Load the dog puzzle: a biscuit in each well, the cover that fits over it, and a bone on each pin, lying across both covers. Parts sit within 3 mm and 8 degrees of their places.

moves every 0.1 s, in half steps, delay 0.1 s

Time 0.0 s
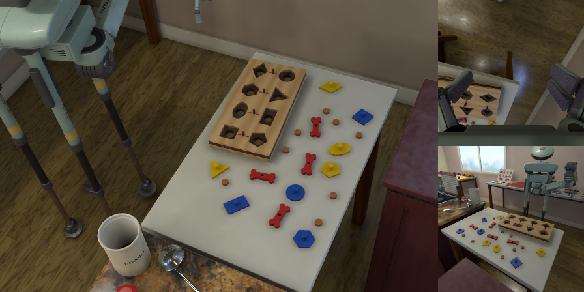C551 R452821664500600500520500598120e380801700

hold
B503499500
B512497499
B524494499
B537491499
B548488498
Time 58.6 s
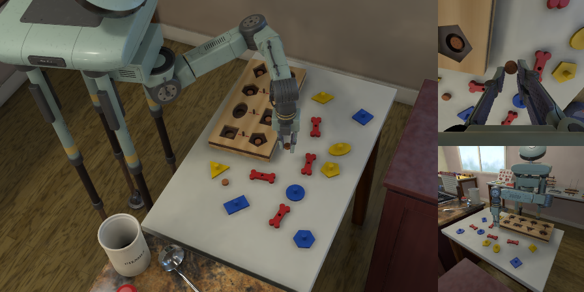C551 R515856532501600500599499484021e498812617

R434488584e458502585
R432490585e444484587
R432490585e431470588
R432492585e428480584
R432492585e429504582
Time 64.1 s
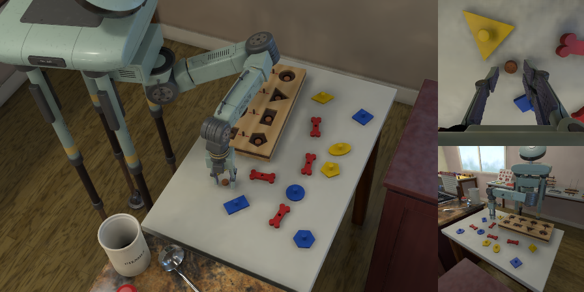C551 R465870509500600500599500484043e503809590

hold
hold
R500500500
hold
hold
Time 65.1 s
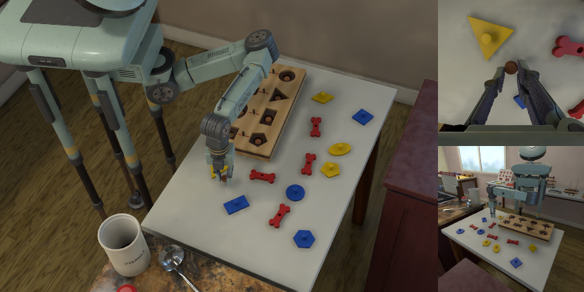C551 R465866510500600500599500483021e502808592

R509454588500506500500e482494595
R512460600503508501500e478504607
R512466608503510501500
R510470609503510501500
R510478602503508501500e457518606
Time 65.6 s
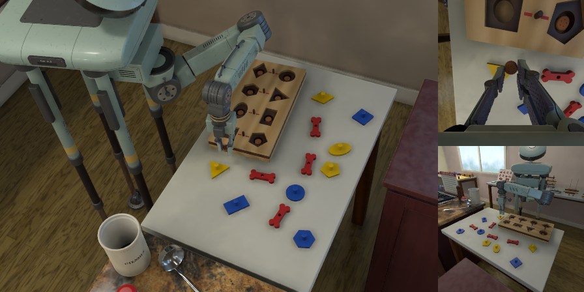C551 R468855535500600499597499476021e497808616

R509488588503506501500e444496600
R507500568502506499500e450498577
R504508547e467510552
R502508525
hold
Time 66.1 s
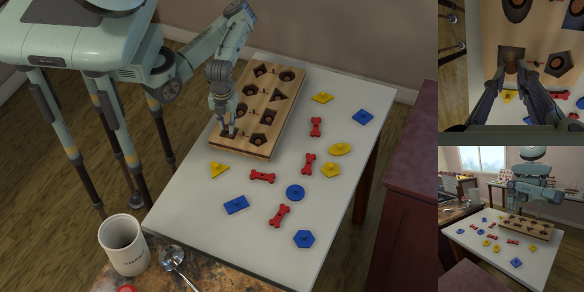C551 R469853553500600499596499471021e486811639

hold
hold
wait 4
R502500499500502500500
hold
hold
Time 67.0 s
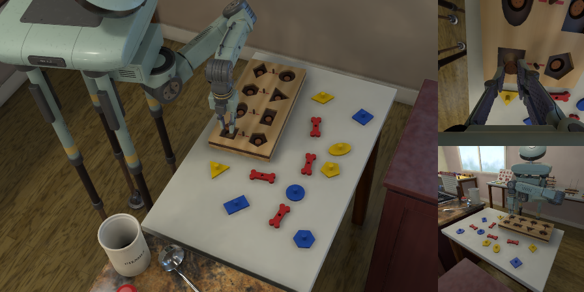C551 R470854553500600500596500471021e485811640

hold
R500518500
R498534501
R498534501
R500524500
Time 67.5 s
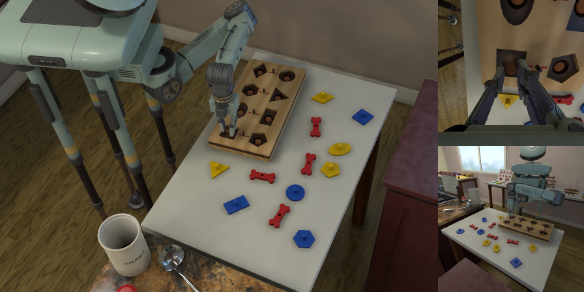C551 R469858553500600500596500470021e486813640

R500514500
R500506500500500500513
R500502500
hold
hold
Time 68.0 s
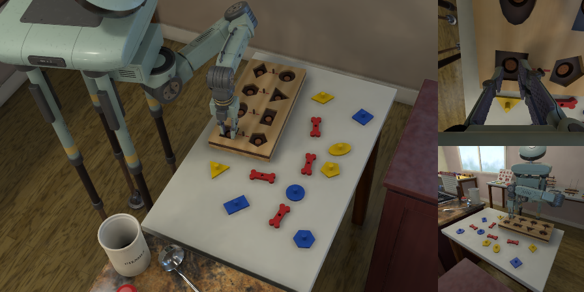C551 R469861553500600500596500471029e486815640

hold
hold
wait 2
R499482498
R497466491
R487468464e518460460
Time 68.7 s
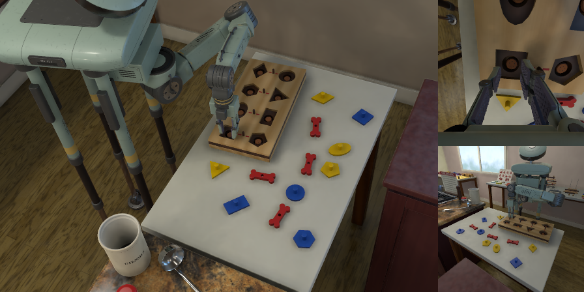C551 R469858553500600500596500471035e486815640

R476482436e533452429
R467502418e541456405
R464514409e541462393
R468524416e533470400
R472528427e525482413
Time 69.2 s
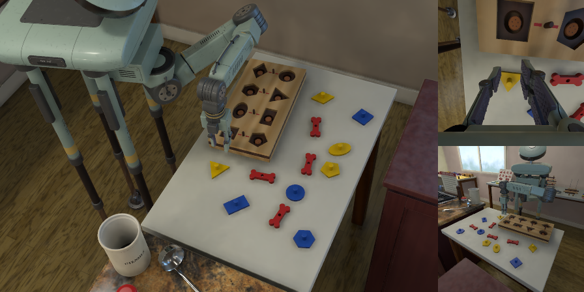C551 R462857534500600501596500470035e494804621

R480530450e517494439
R487528469e510502463
R495518485
R498508494
hold
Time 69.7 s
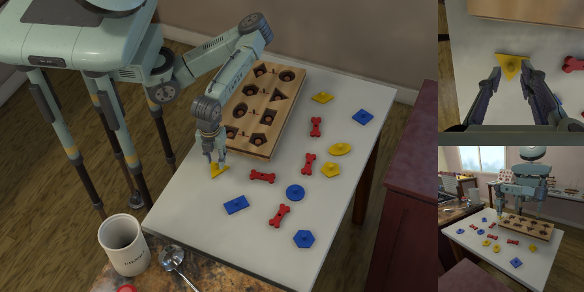C551 R458863524500600500596500471035e498801605

hold
R500516500
R500532500
R500532500
R500522500500500500474
R500510500
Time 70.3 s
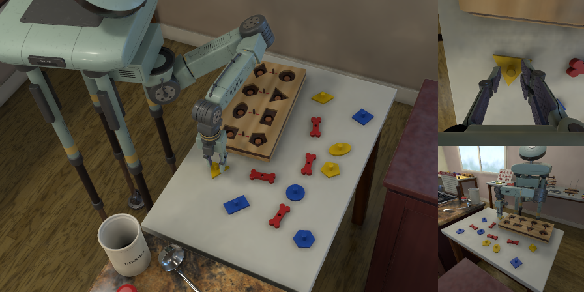C551 R458868524500600500596500471035e499804605

R500506500
hold
hold
hold
hold
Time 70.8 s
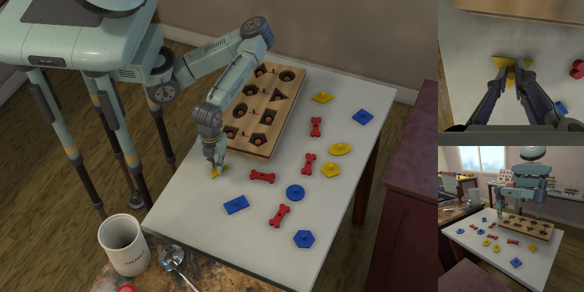C551 R458870524500600500596500471014e499805605

hold
R501478502
R504456505
R517442519500504500500e487484534
R530438536500508500500e482492557
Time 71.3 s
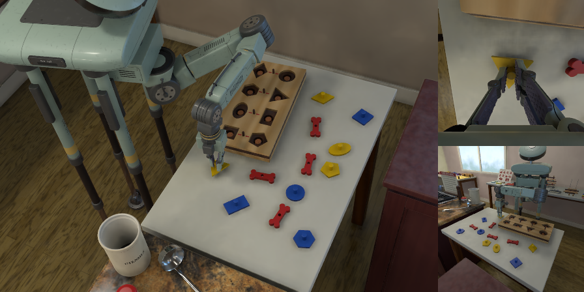C551 R459865525500600500596500471013e499803606

R548440558501512502500e478510582
R559450573501514502500e473526592
R566462579500516500500
R568468584502518499500e457522595
R568476584502518499500e441500593
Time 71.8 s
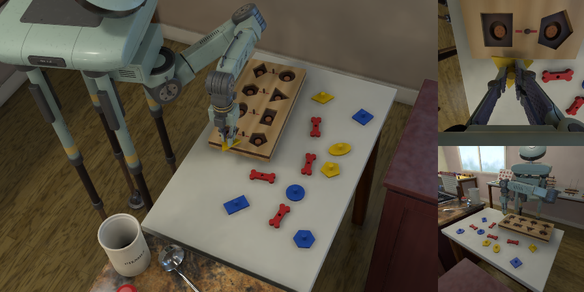C551 R471851540500600499592500460013e492807627

R568480586502518499500e430488590
R571486589502518499500e423484584
R571490588502518499500e429488569
R571492588501518497500e429486559
R570496586501518497500e439494549
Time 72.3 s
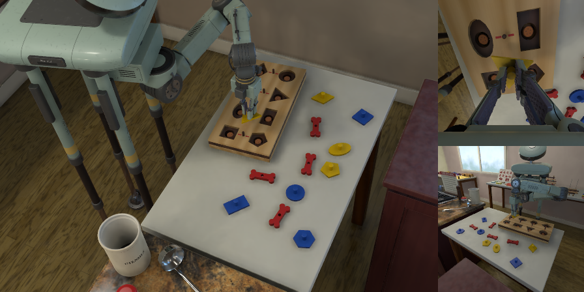C551 R489846563499600499584500446013e475806650

R571500588502518499500e442492541
R571506588502518499500e455506535
R566512579501516497500e465508527
R554516564499514498500e470496517
R540522548500510500500e479498512
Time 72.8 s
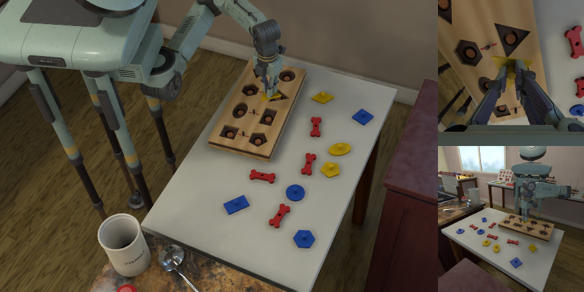C551 R507847585500600500574500433013e461807660

R526524533502506499500e488506508
R513518514501504497500
hold
R499500498500500500500
hold
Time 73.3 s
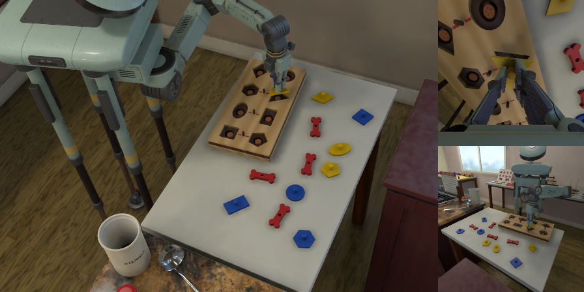C551 R514851593500600500570500429013e458807662

R500504500
R500518500500502500500
R498534501
R498536501500502500500
R500528500
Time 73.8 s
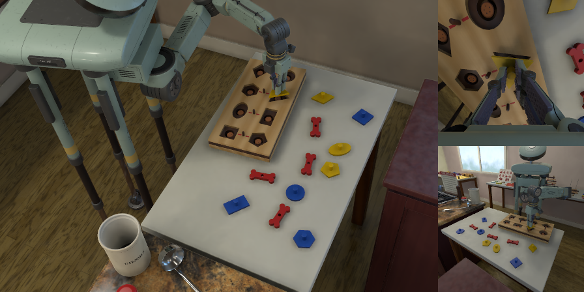C551 R514855593500600500570500429013e459809663

R500522500
R500518500e499504503
R500510500e498498501
R500504500500500500514
hold
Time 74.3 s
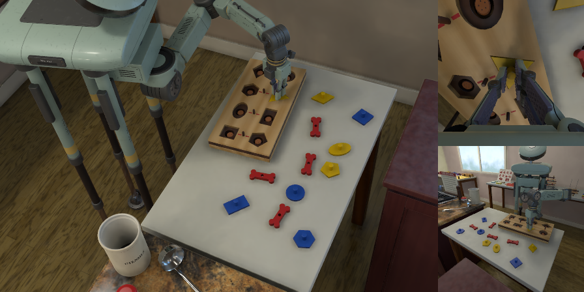C551 R514860593500600500570500428013e459812663

hold
hold
hold
hold
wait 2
R500480500
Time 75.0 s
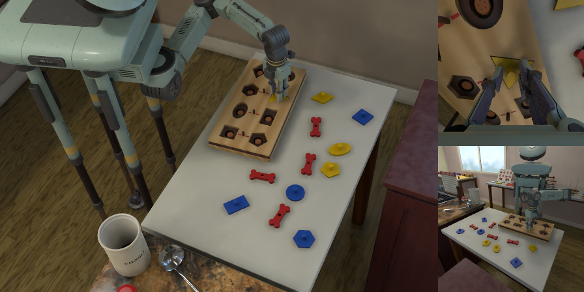C551 R513860593500600500570500428028e459812663

R501460497
R510444486
R526444470500500500508e530464470
R547462446e555466451
R563484425500502500500e575478436
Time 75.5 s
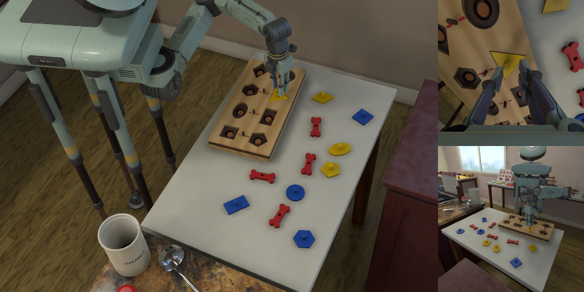C551 R516850590500600500570500428028e462807660

R570502416e582490427
R572510416e577494424
R570516416e574502421
R570520416e567504419
R570524416
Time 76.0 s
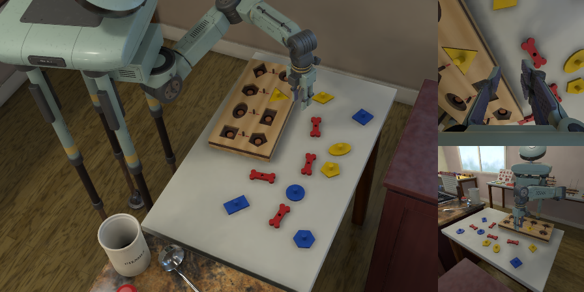C551 R533850569499600500569501428036e482804641

R570524416
R570528416499502498500
R568532421e546518412
R562534428e538516415
R553530439
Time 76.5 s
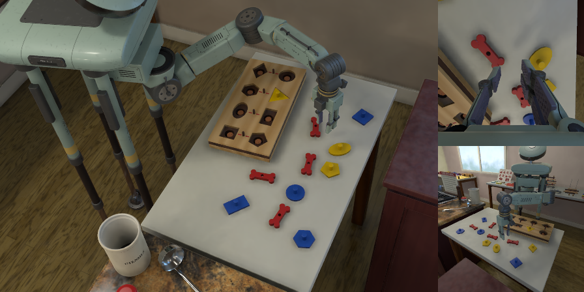C551 R551856547499600500568501427036e497808618

R539530455
R527528469
R514518485
hold
hold
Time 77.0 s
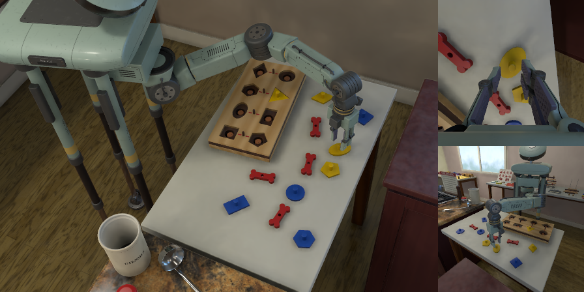C551 R560863536499600500568501427036e502812604

hold
R502518499
R503532501
R501534502
R500522500500500500473
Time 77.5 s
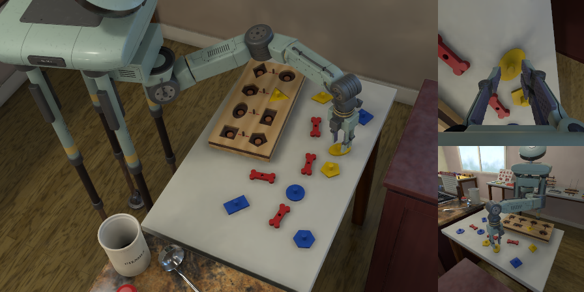C551 R561866536500600500568500427036e502814605

R500512500
R500506500
hold
hold
hold
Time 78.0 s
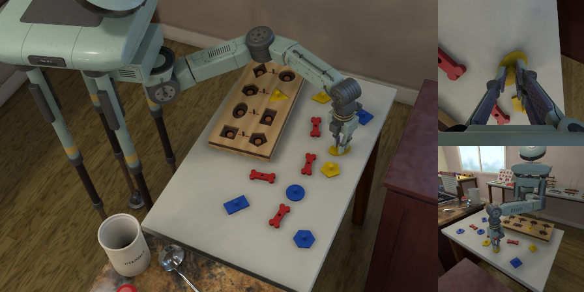C551 R561870537500600500568500427014e502816605

R494482502e495484504
R486464507500496500500e491474512
R464456519500488500500e486472532
R441460531500478500500e477470557
R422466542500472500500e467468575
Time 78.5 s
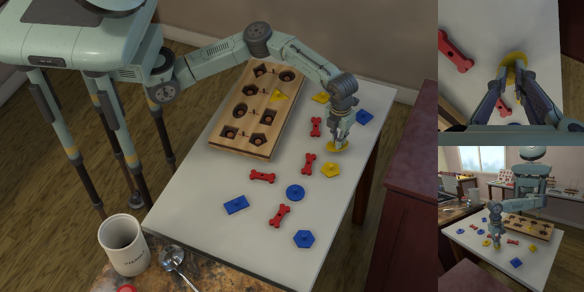C551 R557864538500600500571500430013e501812609

R408468547501470502500e460468580
R403470551501468502500e454468580
R403472551501466502500e452470574
R401474551499466504500e447472572
R403476551499466504500e443474568
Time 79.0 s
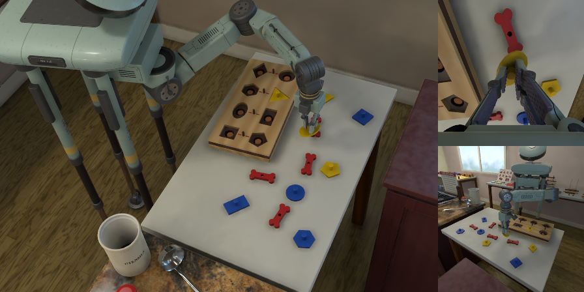C551 R534856550502600500588498452013e490803629

R401480551501466504500e445490568
R401482551501466502500e449508566
R402484553501466502500
R404484553501466502500
R401486551501466504500e425486558
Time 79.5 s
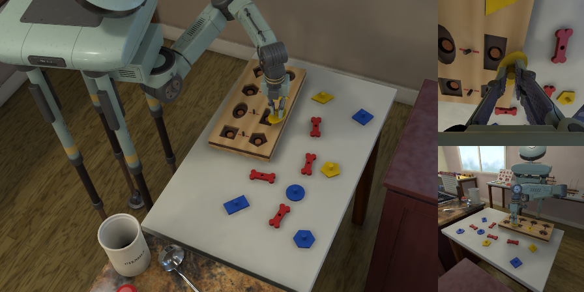C551 R509850564501600500598499480013e475801647

R401490551499466504500e417486554
R410498546499470503500e421492547
R423504540501474502500e430498541
R443512531501480502500
R462518519501486502500
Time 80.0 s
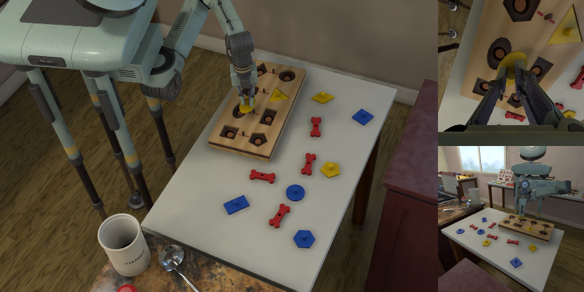C551 R485849576501600500600499508013e454798661

R480514509
hold
hold
hold
R501516502500498500500
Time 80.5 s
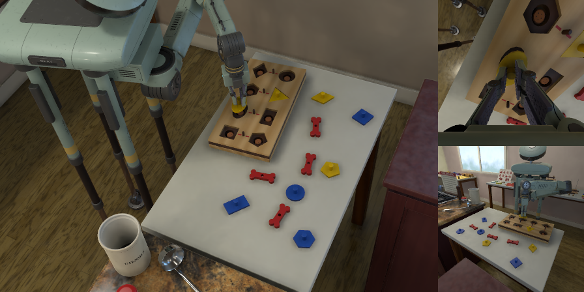C551 R480851579500600500599500514013e450800664

R501534502
R500536500
R499528498e501506502
R500520500
R501516502
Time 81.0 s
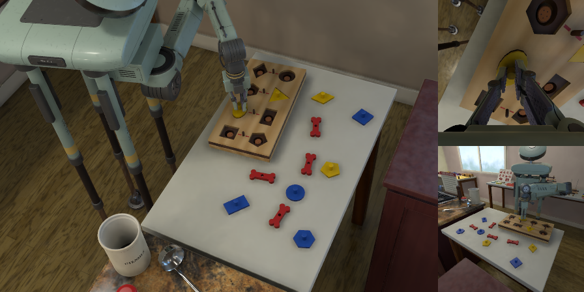C551 R480858579500600500599500515013e451802664

R500510500
R500506500500500500514
hold
hold
hold
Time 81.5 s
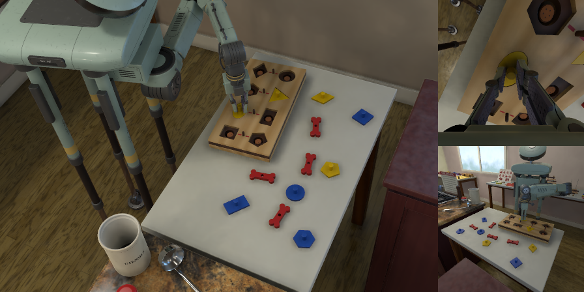C551 R480860579500600500599500515023e451803664

hold
hold
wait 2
R500478500
R500458494
R498454469e521466476
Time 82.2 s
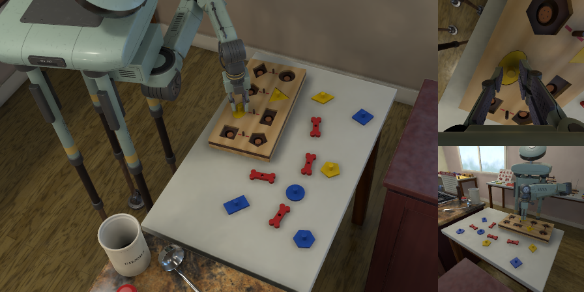C551 R480857579500600500599500515027e451802664

R495464438500504500508e561474457
R494476409500506500500e604494434
R493490396501506502500e614496420
R493500390499506503500e613500404
R493504388498506501500e611516393
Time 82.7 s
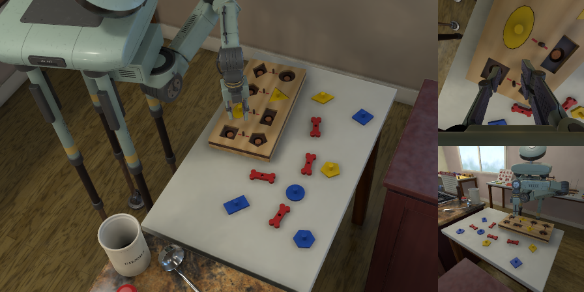C551 R478850559500600501599500511036e469798651

R492510386497508499500e601520384
R493512390499508498500e578506384
R491512389498506501500e569516383
R493514388498506501500e558518380
R495518387497506499500e541506382
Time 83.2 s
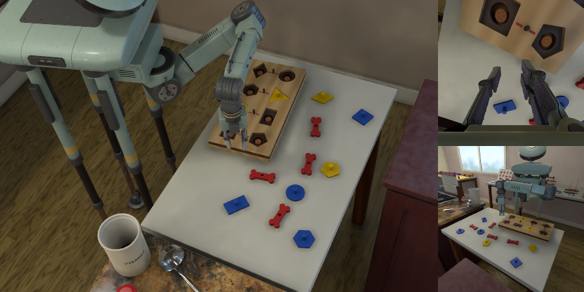C551 R476853529499600500600501505035e493800620

R493520390499506498500e527498384
R492520391497506499500e517498392
R493522390497508499500e511504392
R495524400e506508403
R497524418498504501500e502510421
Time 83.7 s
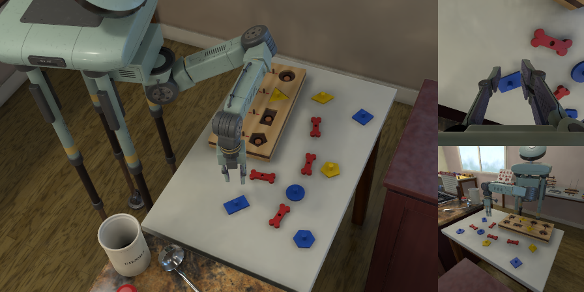C551 R474859498500600501600500499035e500802584

R498524439498504501500
R499522456497504499500
R501514478
R502506493
hold
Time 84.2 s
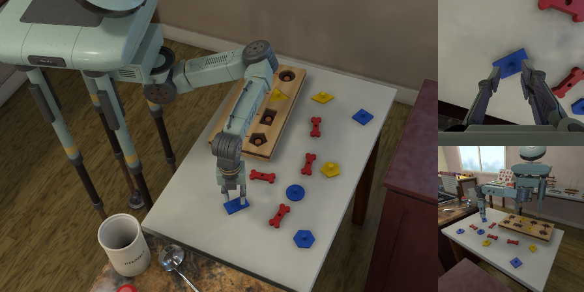C551 R473863488500600500600500496035e500804574

hold
R502516499
R502530499
R502532499
R502522499500500500473
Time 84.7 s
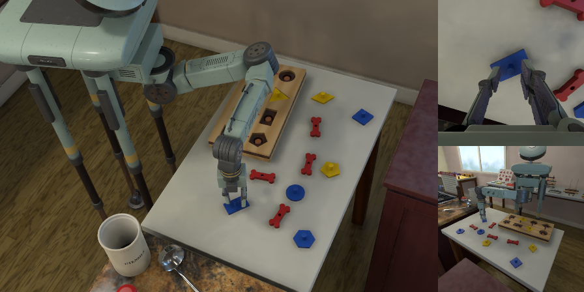C551 R473867488500600500600500497035e501806574

R500512500
R500506500
hold
hold
R500500500
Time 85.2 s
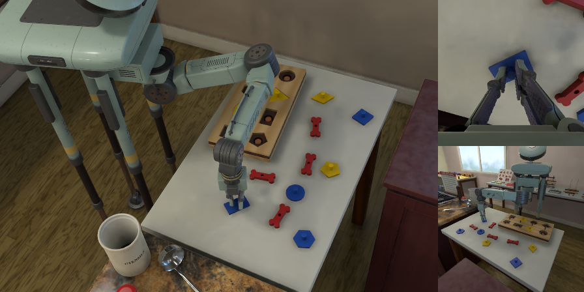C551 R474870488500600500600500496014e501807574

hold
R500498500
R501482504e496486506
R504466511500496500500e495478515
R513458536500490500500e497476539
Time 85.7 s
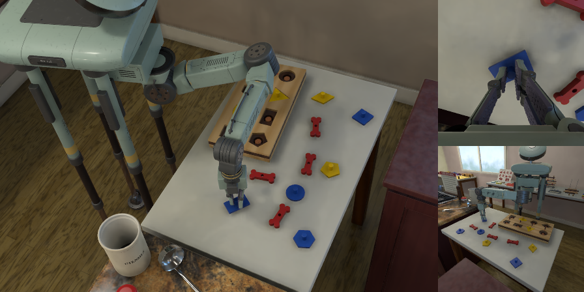C551 R474867488500600500600500497014e501806574

R523460560500484500500e498478566
R530464581501478502500e497480588
R534468590501474502500e492486594
R535470596502472499500e487486602
R535474596502474499500e480488600
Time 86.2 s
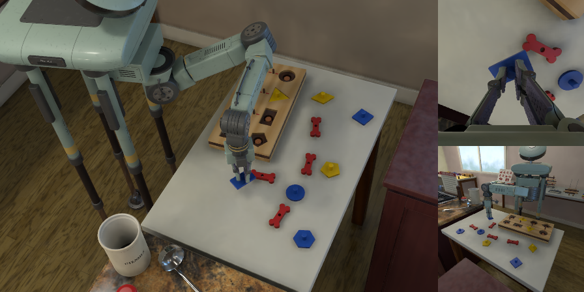C551 R481858507500600499599500515014e500801593

R536476598503474501500e474492602
R535478596501474502500e469496600
R536480598500472500500e463498600
R535480596502472499500e461502594
R535482596503472501500e456504587
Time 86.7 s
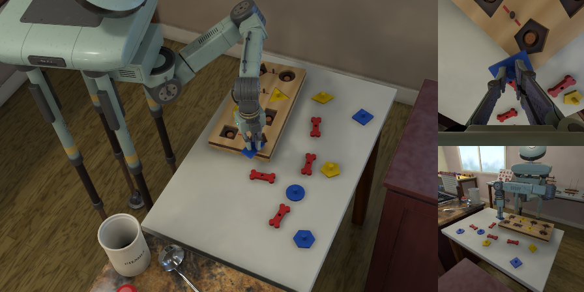C551 R490851532500600499592500539014e492799620

R539486599503472501500e451506585
R538490597502474499500e449510579
R538490597502474499500e446512576
R533496588500476500500e450514564
R529502577500478500500e455512554
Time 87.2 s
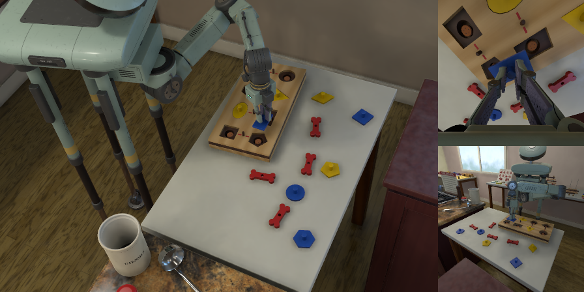C551 R500848558500600500580500560014e480802642

R521512554502484499500
R514518535502490499500
R506514517
R502506506500498500500
hold
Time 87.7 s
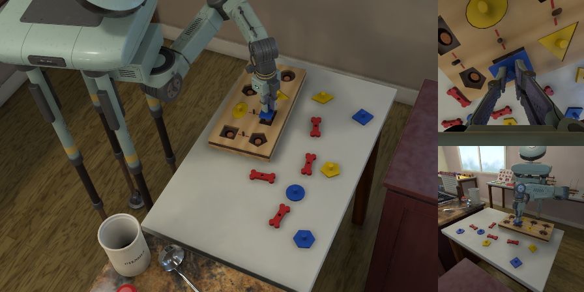C551 R504851569500600500573500568014e472805652

hold
R500518500500504500500
R501534502500508500500
R501538502
R500528500
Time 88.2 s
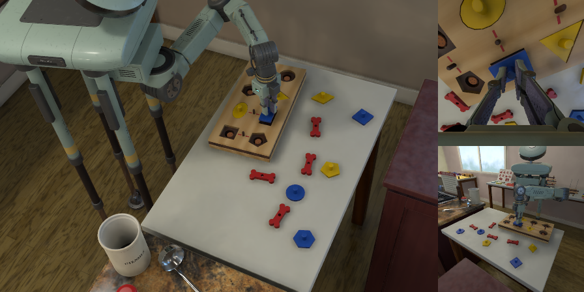C551 R504856569500600500575500566014e473808652

R500522500
R500516500
R500510500
R500504500500502500514
R500502500
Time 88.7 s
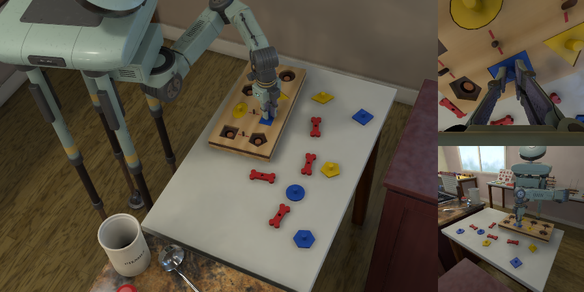C551 R504860569500600500575500566014e473811653

R500500500500500500500e497494499
hold
hold
R500500500
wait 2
R501480497
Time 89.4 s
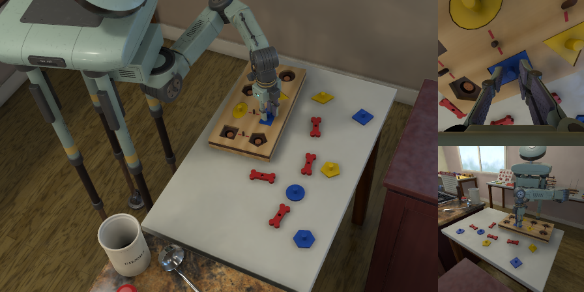C551 R504860569500600500576500565028e473810653

R507462491
R527460469
R549468447500498500508e546474444
R566484428e559478426
R573496417e564486416
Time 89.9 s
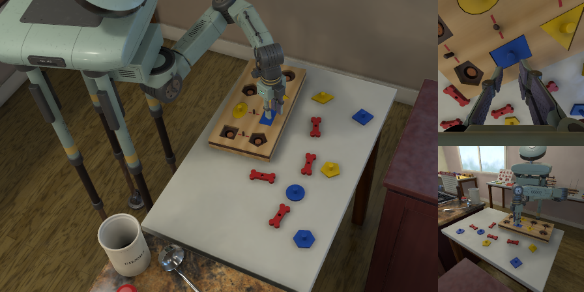C551 R509853563500600500575500566028e478806646

R576506414500498500500e562494411
R577510416
R575514417499498498500
R577518416
R577522416499498496500e540512403
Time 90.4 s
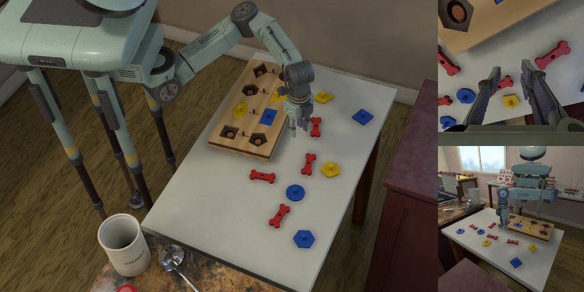C551 R529854541499600500574501567036e494805623

R575526419e533512406
R567526426499498498500e527516408
R558528435499498498500e520518419
R544528451
R531526468
